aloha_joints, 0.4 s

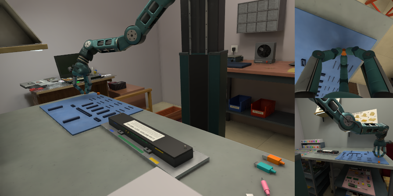R joints 69 37 51 33 -63 123, 324 -487 892, 0 0 -100, -94 35 -1, 11, tips 0 -14 152, 12 7 152, -11 7 152. Torso joints 782. Base. Camera 943 507 1161, -72 -63 -29, -64 77 -8
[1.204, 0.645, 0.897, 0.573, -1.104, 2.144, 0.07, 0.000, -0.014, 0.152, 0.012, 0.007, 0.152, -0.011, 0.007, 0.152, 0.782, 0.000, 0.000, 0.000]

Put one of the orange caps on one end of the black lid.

[1.104, 0.457, 1.388, 0.518, -1.371, 2.306, 0.00, 0.000, -0.009, 0.149, 0.006, 0.004, 0.148, -0.006, 0.003, 0.149, 0.782, 0.000, 0.000, 0.000]
